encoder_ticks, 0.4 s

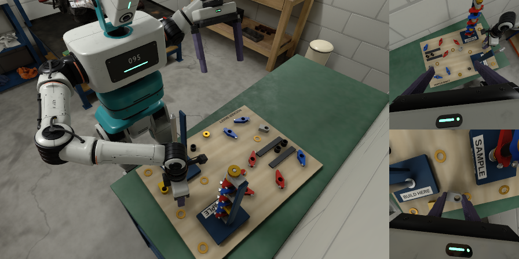R joints 92 23 -103 77 -85 79 -10, 536 -121 56, 0 0 -100, 90 -45 0, 47. L joints 152 49 -105 113 -62 88 50, 405 182 412, 44 -10 -89, -22 -98 0, 128. Torso joints 378. Base. Camera 832 -311 835, -49 43 -76, 66 76 1
3097,2310,881,2922,1076,2947,1930,47,3774,2604,852,3332,1345,3045,2619,128,378,0,0,2048

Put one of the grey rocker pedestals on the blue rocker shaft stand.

3104,2335,866,2957,1077,2936,2261,37,3773,2607,851,3338,1342,3041,2622,128,381,0,0,2048
